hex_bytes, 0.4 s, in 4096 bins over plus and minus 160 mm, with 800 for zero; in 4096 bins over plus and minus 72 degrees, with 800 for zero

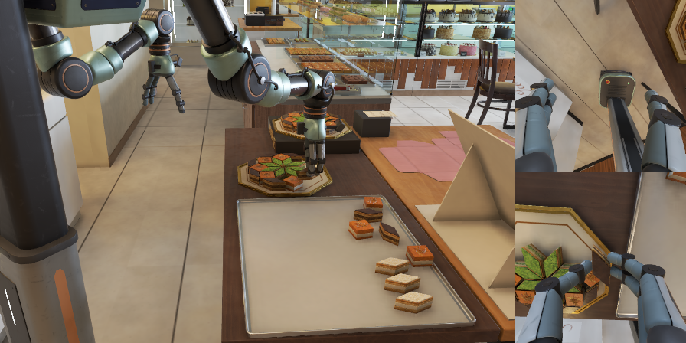R 153 473 1088, 0 100 0, 17 0 -99, 22, tips 0 -19 145, 12 18 146, -12 21 147. L -278 344 1266, 0 100 0, 80 0 -60, 126, tips 0 75 145, 12 -74 147, -12 -74 147. Base. Camera 546, 0 41 91, 100 -1 0

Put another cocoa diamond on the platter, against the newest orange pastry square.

8038069387FD7FF83AF378007F48008008008008008067FA8017FF801800800800000800800800800800800800800800800800800
